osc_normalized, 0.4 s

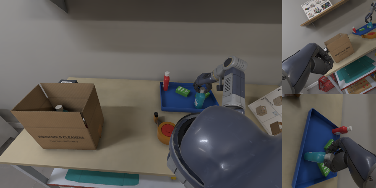R 253 -735 142, -7 -36 -93, 96 21 -16, 20, tips 16 32 123, 22 65 125, 4 70 126, -13 64 122, -27 66 109. L 397 341 353, 9 -50 -86, -51 72 -47, 0, tips 15 -41 123, 21 -51 125, 5 -50 125, -13 -51 122, -28 -53 109. Base. Head -45 41. Camera 91 -61 631, 53 -54 -65, -71 -70 0

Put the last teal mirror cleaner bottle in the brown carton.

[0.132, 0.114, 0.417, 0.022, -0.020, 0.041, 0.89, 0.009, 0.051, -0.027, -0.005, -0.024, -0.006, 0.001, -0.024, -0.008, 0.000, -0.018, 0.000, 0.000, -0.018, 0.000, 0.000, -0.002, 0.000, 0.000, 0.000, 0.000, 1.00, 0.000, 0.000, 0.000, 0.000, 0.000, 0.000, 0.000, 0.000, 0.000, 0.000, 0.000, 0.000, 0.000, 0.000, 0.000, 0.000, 0.000, 0.000, 0.000, 0.000]
